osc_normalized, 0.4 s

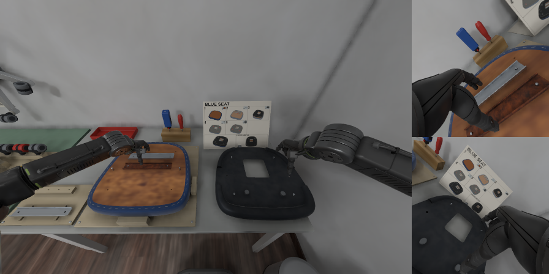R 448 -278 1051, -1 0 -100, 100 0 -1, 61, tips 13 -10 103, 13 89 104, 5 37 62, -9 33 56, -18 33 50. L 566 294 936, 0 0 -100, -100 -1 0, 72, tips 13 5 104, 20 -80 106, 5 -80 105, -8 -34 56, -18 -33 50. Base. Head 0 42. Camera 137 0 1442, 74 0 -67, 0 -100 0

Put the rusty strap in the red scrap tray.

[0.000, 0.000, 0.000, 0.000, 0.000, 0.000, -0.51, 0.000, 0.000, 0.000, 0.000, 0.000, 0.000, 0.000, 0.000, 0.000, 0.000, 0.000, 0.000, 0.000, 0.000, 0.000, -0.045, -0.005, -0.207, 0.000, 0.000, 0.000, -0.32, 0.001, -0.038, 0.002, -0.001, 0.011, 0.000, -0.001, 0.019, 0.000, 0.000, 0.000, 0.000, 0.000, 0.000, 0.000, 0.000, 0.000, 0.000, 0.000, 0.000]
